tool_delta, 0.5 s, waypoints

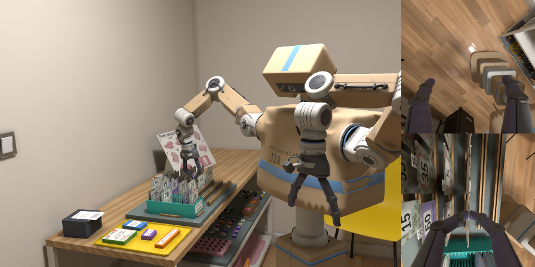R -57 523 1748, 13 98 13, 92 -7 -38, 0, tips 0 -5 145, 0 6 146. L 259 363 876, 0 100 0, -49 0 87, 126, tips 0 75 146, 0 -74 147. Base. Camera 659, -1 18 98, 100 5 0

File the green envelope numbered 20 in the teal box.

R508509419500496500500t500524485i500466476 L500500500500500500500 B500500500
